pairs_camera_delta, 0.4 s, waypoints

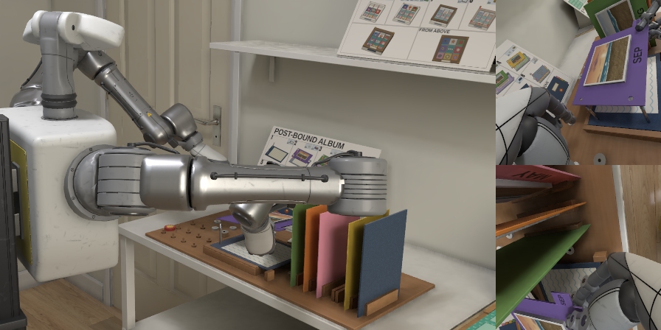R 47 155 1626, 9 -18 98, 5 98 18, 0, tips 18 45 134, 25 57 135, 8 58 135, -12 54 131. L -95 83 1855, -3 97 25, -100 -5 6, 73, tips 9 10 133, 17 -111 135, 7 -47 81, -11 -43 72. Base. Camera 697, 3 -97 -26

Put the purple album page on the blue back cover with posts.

R: position x=-1 y=+5 z=+0 rotation rx=+0.4 ry=-0.1 rz=+0.3 thumb thumb_x=+3 thumb_y=+38 thumb_z=-22 index index_x=-5 index_y=-21 index_z=-11 middle middle_x=-2 middle_y=-13 middle_z=-7 ring ring_x=+0 ring_y=-2 ring_z=-1 | L: position x=+0 y=+0 z=+0 thumb thumb_x=+0 thumb_y=+0 thumb_z=+0 index index_x=+0 index_y=-2 index_z=+0 middle middle_x=+0 middle_y=+0 middle_z=+0 ring ring_x=+0 ring_y=+0 ring_z=+1 | base forward=+0 left=+0 turn_left=+0.0
